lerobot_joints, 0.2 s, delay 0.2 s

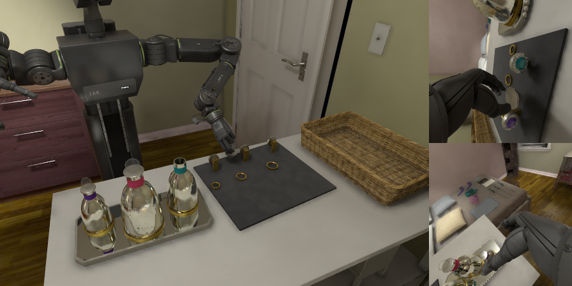R joints 152 80 -120 136 -99 80 -38, 443 -267 376, 55 57 -61, 44 -82 -37, 81, tips 13 -10 103, 18 89 104, 3 90 105, -11 90 102, -24 88 86. L joints 89 75 -117 129 18 -61 45, 468 330 81, 23 51 -83, -91 42 0, 25, tips 13 -21 104, 20 -58 105, 6 -58 105, -9 -35 48, -18 -35 43. Torso joints 704. Base. Camera 1203 -150 673, -73 41 -55, 49 87 0
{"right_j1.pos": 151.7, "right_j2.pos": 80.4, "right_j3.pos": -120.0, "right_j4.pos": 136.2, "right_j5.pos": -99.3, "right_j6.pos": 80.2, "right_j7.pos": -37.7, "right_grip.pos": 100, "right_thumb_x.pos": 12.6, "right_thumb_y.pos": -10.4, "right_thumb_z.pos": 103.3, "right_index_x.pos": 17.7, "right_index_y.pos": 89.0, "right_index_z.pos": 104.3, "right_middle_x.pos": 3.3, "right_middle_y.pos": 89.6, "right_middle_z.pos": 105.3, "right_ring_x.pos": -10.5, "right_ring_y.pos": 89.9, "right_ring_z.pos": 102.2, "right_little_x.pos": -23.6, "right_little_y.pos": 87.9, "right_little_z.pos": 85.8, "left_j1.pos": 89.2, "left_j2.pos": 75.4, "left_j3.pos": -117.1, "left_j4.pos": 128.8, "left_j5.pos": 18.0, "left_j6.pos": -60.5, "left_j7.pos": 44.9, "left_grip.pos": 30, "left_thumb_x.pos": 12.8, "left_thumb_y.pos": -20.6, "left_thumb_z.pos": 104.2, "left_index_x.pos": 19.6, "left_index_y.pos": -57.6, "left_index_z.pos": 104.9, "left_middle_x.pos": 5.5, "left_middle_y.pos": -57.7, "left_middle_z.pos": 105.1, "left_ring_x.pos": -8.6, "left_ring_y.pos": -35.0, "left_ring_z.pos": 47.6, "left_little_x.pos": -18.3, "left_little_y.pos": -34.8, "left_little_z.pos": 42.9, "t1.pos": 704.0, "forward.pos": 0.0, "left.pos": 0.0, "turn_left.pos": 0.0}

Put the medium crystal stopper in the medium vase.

{"right_j1.pos": 151.6, "right_j2.pos": 80.4, "right_j3.pos": -120.1, "right_j4.pos": 136.2, "right_j5.pos": -99.4, "right_j6.pos": 80.2, "right_j7.pos": -37.7, "right_grip.pos": 100, "right_thumb_x.pos": 12.5, "right_thumb_y.pos": -10.3, "right_thumb_z.pos": 103.3, "right_index_x.pos": 17.8, "right_index_y.pos": 89.0, "right_index_z.pos": 104.3, "right_middle_x.pos": 3.3, "right_middle_y.pos": 89.6, "right_middle_z.pos": 105.3, "right_ring_x.pos": -10.6, "right_ring_y.pos": 89.9, "right_ring_z.pos": 102.2, "right_little_x.pos": -23.6, "right_little_y.pos": 87.8, "right_little_z.pos": 85.8, "left_j1.pos": 97.7, "left_j2.pos": 73.5, "left_j3.pos": -113.1, "left_j4.pos": 130.0, "left_j5.pos": 32.0, "left_j6.pos": -59.8, "left_j7.pos": 32.6, "left_grip.pos": 12, "left_thumb_x.pos": 13.8, "left_thumb_y.pos": -34.8, "left_thumb_z.pos": 100.4, "left_index_x.pos": 18.6, "left_index_y.pos": -49.7, "left_index_z.pos": 103.2, "left_middle_x.pos": 5.2, "left_middle_y.pos": -49.7, "left_middle_z.pos": 102.2, "left_ring_x.pos": -8.9, "left_ring_y.pos": -35.3, "left_ring_z.pos": 47.4, "left_little_x.pos": -18.1, "left_little_y.pos": -34.8, "left_little_z.pos": 42.6, "t1.pos": 704.3, "forward.pos": 0.1, "left.pos": 0.0, "turn_left.pos": 0.0}
